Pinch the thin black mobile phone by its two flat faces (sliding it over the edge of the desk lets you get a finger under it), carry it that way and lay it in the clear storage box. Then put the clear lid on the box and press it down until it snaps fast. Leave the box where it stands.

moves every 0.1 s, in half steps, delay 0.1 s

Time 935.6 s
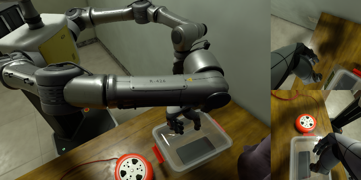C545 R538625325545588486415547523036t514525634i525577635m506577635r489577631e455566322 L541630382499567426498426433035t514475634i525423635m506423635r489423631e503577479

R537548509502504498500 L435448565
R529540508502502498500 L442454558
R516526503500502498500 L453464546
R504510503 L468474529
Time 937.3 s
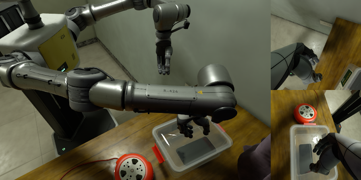C545 R546635326545588486416547526036t514525634i525577635m506577635r489577631e462575330 L527619397497567426498426433035t514475634i525423635m506423635r489423631e501570497

R503510493
R498512498
R492508499
R489500496
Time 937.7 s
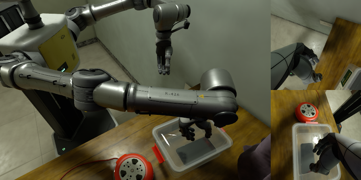C545 R546637325545588486416547526035t514525634i525576635m506577635r489577631e463578331 L527619397497567426498426433035t514475634i525423635m506423635r489423631e501570497

R490494498
R494490499
R496486501
R496486501
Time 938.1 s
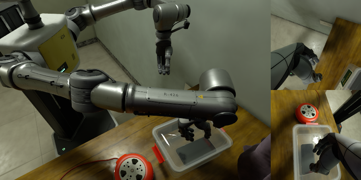C545 R546635324545588486416547526036t514525634i525577635m506577635r489577631e462576330 L527619397497567426498426433035t514475634i525423635m506423635r489423631e501570497

R496488501
hold
hold
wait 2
R499504504
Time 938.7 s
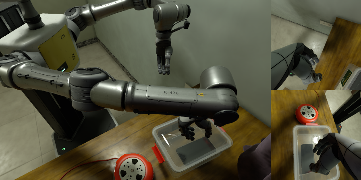C545 R546634324545588486416547526036t514525634i525577635m506577635r489577631e462576331 L527619397497567426498426433035t514475634i525423635m506423635r489423631e501570497

R501510504
R499514504
R497512504
R492508500
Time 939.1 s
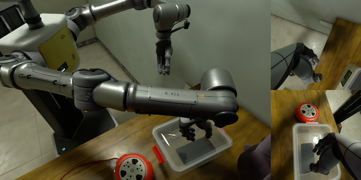C545 R547637325545588486416547526036t514525634i525576635m506577635r489577631e463578332 L527619397497567426498426433035t514475634i525423635m506423635r489423631e501570497

R488502498
R491496496
R494490499
R496484501
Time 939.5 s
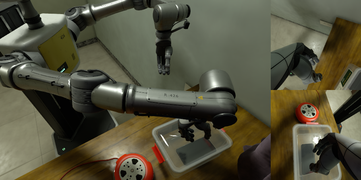C545 R546636324545588486416547526036t514525634i525577635m506577635r489577631e462577331 L527619397497567426498426433035t514475634i525423635m506423635r489423631e501570497

R493484503
hold
R496494501
hold
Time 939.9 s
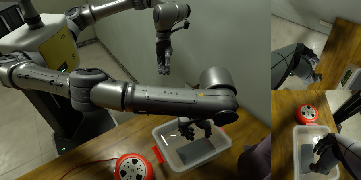C545 R546634324545588486416547526036t514525634i525577635m506577635r489577631e462576331 L527619397497567426498426433035t514475634i525423635m506423635r489423631e501570497

R496498501
hold
hold
R495504507
R491516517
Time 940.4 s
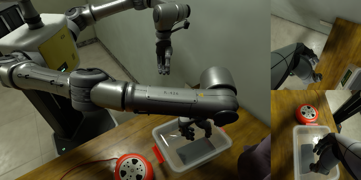C545 R546635324545588486416547526036t514525634i525577635m506577635r489577631e462576331 L527619397497567426498426433035t514475634i525423635m506423635r489423631e501570497

R490522519
R492518511
R495514505
R497518504
